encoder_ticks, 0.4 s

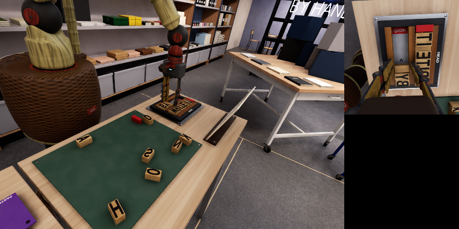R joints -15 15 37 93 0 33 -59, 547 135 37, 1 0 -100, 96 -28 1, 47. Torso joints 255. Base. Camera 745 -567 411, -21 82 -53, 94 32 12
1882,2224,2473,3111,2046,2424,1376,47,255,0,0,2048

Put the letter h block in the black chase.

1882,2217,2471,3115,2046,2429,1375,47,255,0,0,2048
